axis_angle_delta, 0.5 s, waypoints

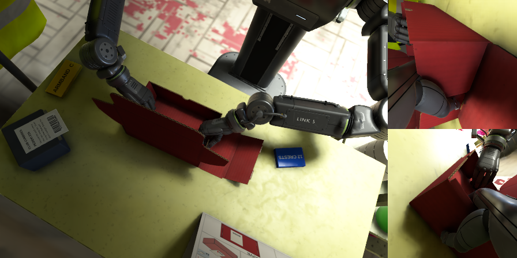R 561 -221 26, 20 9 -98, -16 98 6, 19, tips 13 28 103, 17 60 105, 3 59 105, -10 59 102, -23 57 92. L 567 4 19, 64 14 -76, -14 99 6, 0, tips 9 -34 103, 17 -43 105, 5 -43 105, -10 -43 102, -23 -42 92. Base. Camera 786 29 730, -33 -11 -94, -51 86 8

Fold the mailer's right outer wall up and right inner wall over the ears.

right position: 0.1 0.0 -0.1; rotation: 0.05 0.59 -0.81 0.2; gripper: 0.1; thumb: 0.1 1.6 -0.5; index: 0.0 -1.3 -0.2; middle: 0.1 -0.6 -0.1; ring: 0.0 -0.3 -0.1; little: 0.0 -0.3 0.0
left position: 0.1 0.0 -0.1; rotation: 0.10 0.70 0.71 0.1; gripper: 0.0; thumb: 0.9 -4.0 -2.8; index: -0.2 2.8 -1.9; middle: 0.0 0.6 -0.3; ring: 0.0 0.4 -0.1; little: 0.0 0.1 -0.1
base: 0.0 0.0 0.0
